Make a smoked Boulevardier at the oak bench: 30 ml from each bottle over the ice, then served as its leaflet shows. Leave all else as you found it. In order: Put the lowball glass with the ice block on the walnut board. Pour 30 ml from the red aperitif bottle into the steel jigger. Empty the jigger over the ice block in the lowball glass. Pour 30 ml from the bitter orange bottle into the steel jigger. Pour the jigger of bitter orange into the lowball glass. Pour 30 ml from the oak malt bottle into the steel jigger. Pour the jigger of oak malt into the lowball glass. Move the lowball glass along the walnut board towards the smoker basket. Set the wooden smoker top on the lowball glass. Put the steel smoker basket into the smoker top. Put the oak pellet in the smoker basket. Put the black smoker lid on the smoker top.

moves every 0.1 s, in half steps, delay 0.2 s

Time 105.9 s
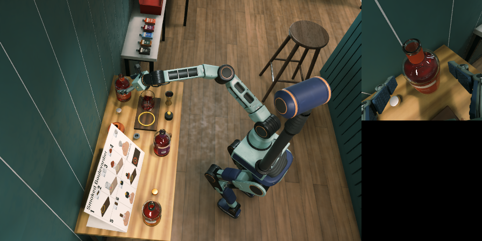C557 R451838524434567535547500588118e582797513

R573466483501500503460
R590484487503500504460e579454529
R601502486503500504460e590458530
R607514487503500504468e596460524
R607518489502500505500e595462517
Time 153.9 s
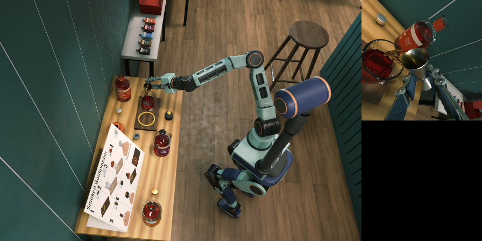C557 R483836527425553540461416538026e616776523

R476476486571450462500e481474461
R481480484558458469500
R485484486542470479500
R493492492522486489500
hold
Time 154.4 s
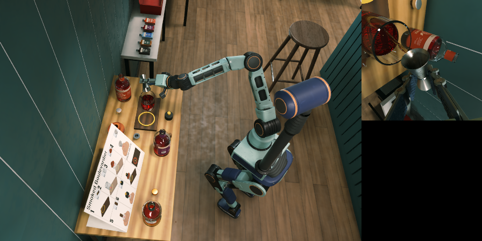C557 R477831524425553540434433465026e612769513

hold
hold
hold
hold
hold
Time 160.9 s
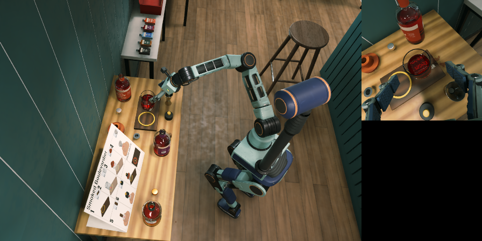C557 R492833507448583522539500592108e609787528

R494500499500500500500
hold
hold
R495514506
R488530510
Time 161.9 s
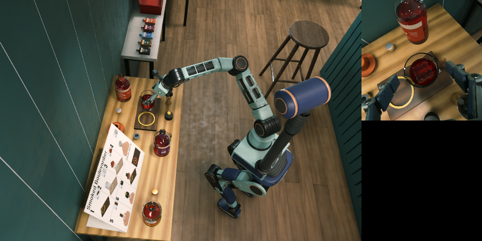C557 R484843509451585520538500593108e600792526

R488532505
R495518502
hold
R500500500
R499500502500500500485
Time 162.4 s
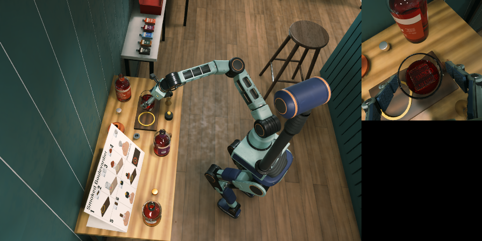C557 R481851510451585520538500593108e597797527

R500500500
hold
hold
R500500500500500500492
hold
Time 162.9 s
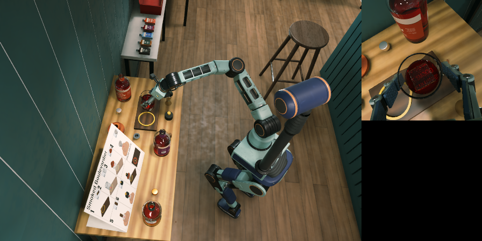C557 R481851510451585520538500593093e597797527

hold
hold
R500500500500500500497
hold
R500500500500500500497
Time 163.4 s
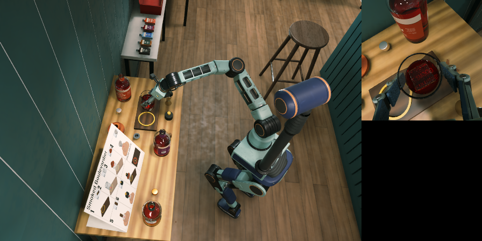C557 R481851510451585520538500593085e597797527

hold
R500500500500500500496
hold
R499500502500500500490
R499500502500500500490
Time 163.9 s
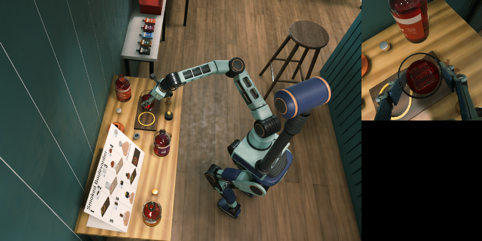C557 R481851510451585520538500593078e597797527

R499500502500500500490
hold
hold
hold
hold
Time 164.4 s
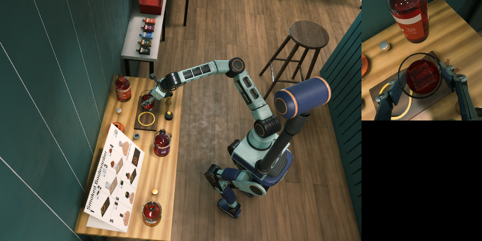C557 R481851510451585520538500593078e597797527

R500498500
R500494500
R500490500
R500482500
R501478498
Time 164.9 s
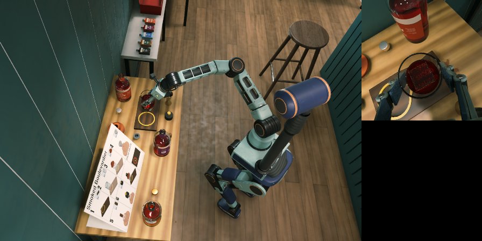C557 R481851510451585520538500593078e597797527

R500476496
R502472492
R502470487500498500500
R500474482
R500478473502498501500
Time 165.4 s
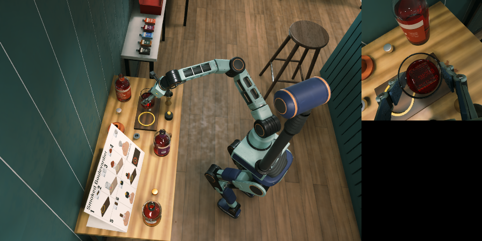C557 R481846509451585520538500593078e597795526

R501480467502496501500
R502484461
R501490458500496500500
R500492455
R500494455500496500500e488500489
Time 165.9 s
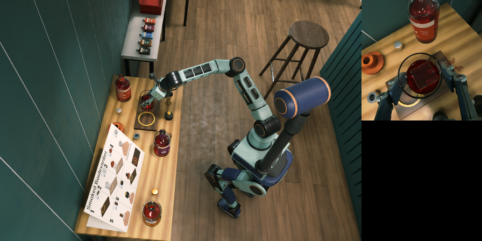C557 R481841501450585519535499594078e596792522

R501496453
R501498453497496501500
R500500455
R501500458500498500500
R501500458
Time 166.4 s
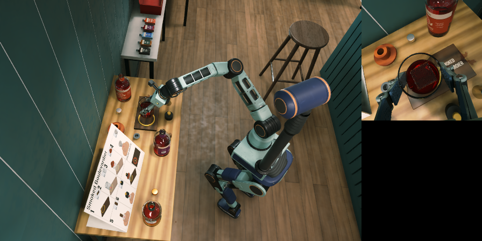C557 R481840488449585517532500595078e592791519

R501500458500496500500
R501502462
R501502467500498500500
R501500471500498500500
R501500476
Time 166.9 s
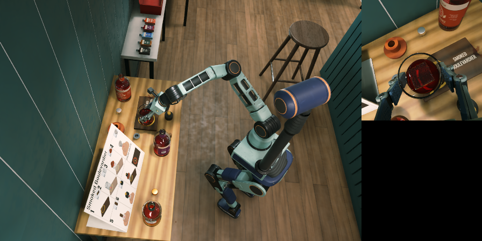C557 R481842477449585516530500596078e589790515

R502500479500498500500
R500500482
R500498487
R501498489e496506500
hold
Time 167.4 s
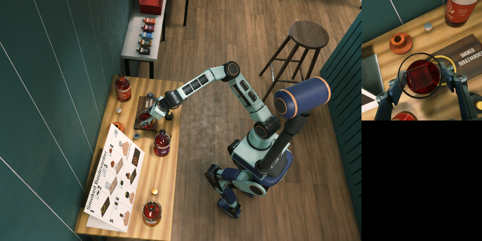C557 R480843471449585515528500596078e586789512

R501498498
hold
hold
hold
R502498505
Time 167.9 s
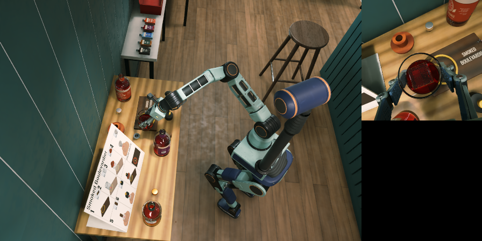C557 R480843470449585515528500596078e585790511

R502498510
R502498514
R500498518
R500500522
R500500527
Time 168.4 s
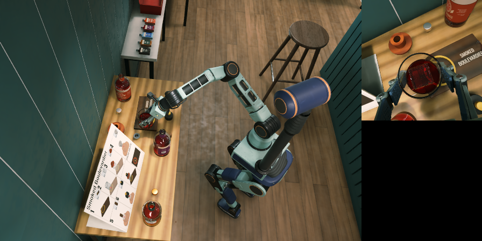C557 R481843472449585515528500596078e586790513

R501500530
R501500530
R502502528
R502504523
R502506519
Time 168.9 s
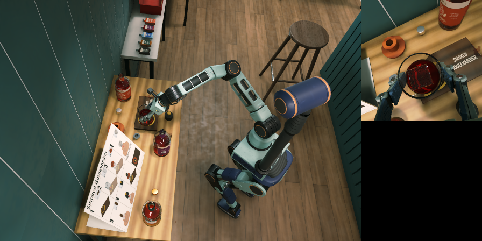C557 R480844480449585515528500596078e589791516

R501508516
R501512512
R502514505
R501514503
R502512501
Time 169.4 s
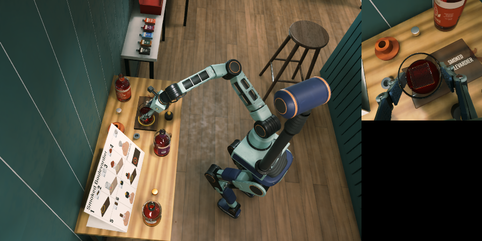C557 R480847484449585515528500596078e590793519

R502510501
R502506501
R500504500
R500502500
hold
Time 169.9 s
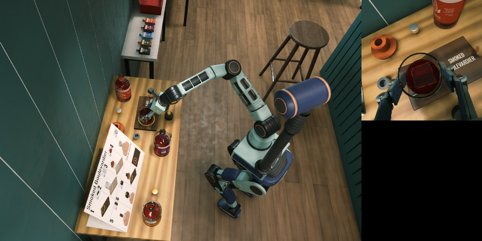C557 R480851485449585515528500596078e590794520

hold
R500504500500500500530
hold
hold
hold
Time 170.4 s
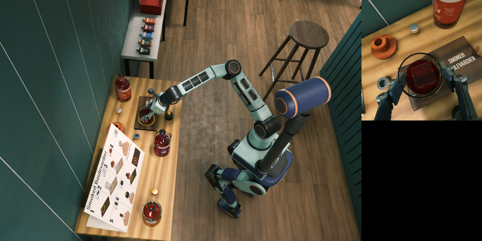C557 R480851485449585515528500596080e590794520

hold
hold
hold
hold
R508482497e505498503
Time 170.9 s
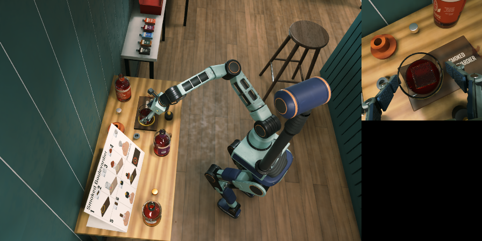C557 R480852485449585515528500596108e590794520

R513464496
R519450494
R518442491
R510438485500498500500
R490442475500498500470
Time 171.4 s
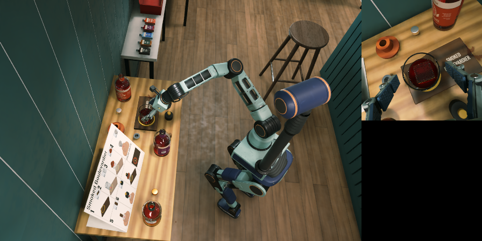C557 R483843484449585515528500596108e592792520

R458460463501496503500
R429484455501494503500e441516452
R415504455500494504500
R413518456502494505500
R414528461502494505500
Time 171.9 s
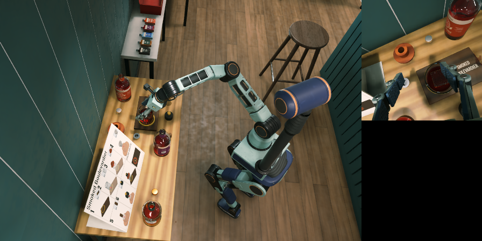C557 R473833475448584513524500597080e586789511

R415540468501494507500
R426550478501494507500
R438552484501496507500
R457546492502496505500
R472534497
